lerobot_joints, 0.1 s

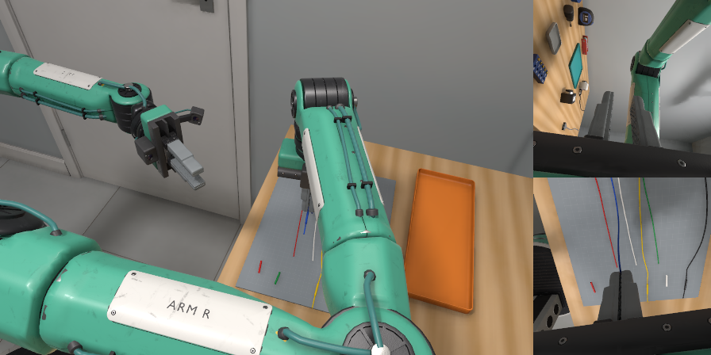R joints 49 91 -46 114 92 -96 17, 425 -527 918, -6 -1 -100, 12 -99 0, 1. L joints 78 -6 -91 87 -12 30 0, 341 -359 1014, -55 -83 0, 0 0 100, 20. Torso joints 548. Camera -70 -609 1506, 65 21 -73, 32 -95 1
{"right_j1.pos": 48.6, "right_j2.pos": 90.7, "right_j3.pos": -45.8, "right_j4.pos": 113.9, "right_j5.pos": 92.1, "right_j6.pos": -95.5, "right_j7.pos": 16.6, "right_grip.pos": 1, "left_j1.pos": 77.5, "left_j2.pos": -6.1, "left_j3.pos": -91.0, "left_j4.pos": 87.3, "left_j5.pos": -12.1, "left_j6.pos": 29.9, "left_j7.pos": -0.3, "left_grip.pos": 18, "t1.pos": 547.9}

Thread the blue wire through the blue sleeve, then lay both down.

{"right_j1.pos": 44.9, "right_j2.pos": 95.9, "right_j3.pos": -49.7, "right_j4.pos": 117.2, "right_j5.pos": 92.1, "right_j6.pos": -87.1, "right_j7.pos": 15.4, "right_grip.pos": 3, "left_j1.pos": 77.5, "left_j2.pos": -6.1, "left_j3.pos": -91.0, "left_j4.pos": 87.2, "left_j5.pos": -12.1, "left_j6.pos": 30.0, "left_j7.pos": -0.3, "left_grip.pos": 18, "t1.pos": 547.9}
